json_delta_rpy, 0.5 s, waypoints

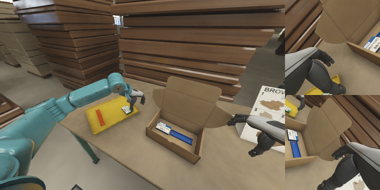R 478 -212 1013, 20 3 -98, 88 44 19, 88, tips 15 -4 125, 21 98 125, 4 99 125. L 539 237 939, -1 0 -100, -95 32 0, 71, tips 15 -4 125, 21 -89 126, 4 -90 125. Base. Head 24 37. Camera 164 36 1336, 73 33 -59, 41 -91 0

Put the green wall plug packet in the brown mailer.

{"right": {"position": {"x": 0.0, "y": 0.1, "z": -0.6}, "grip": 0.92, "thumb": {"thumb_x": 0.2, "thumb_y": -0.3, "thumb_z": -0.1}, "middle": {"middle_x": 0.0, "middle_y": -0.5, "middle_z": 0.0}}, "left": {"position": {"x": 29.2, "y": 100.7, "z": -39.3}, "rotation": {"roll": 0.0, "pitch": -0.2, "yaw": -7.6}, "grip": 0.75, "thumb": {"thumb_x": 0.1, "thumb_y": 0.5, "thumb_z": 0.0}, "index": {"index_x": 0.0, "index_y": -0.3, "index_z": 0.0}, "middle": {"middle_x": 0.0, "middle_y": -0.3, "middle_z": 0.0}}, "base": {"forward": 0.1, "left": 0.0, "turn_left": 0.0}}
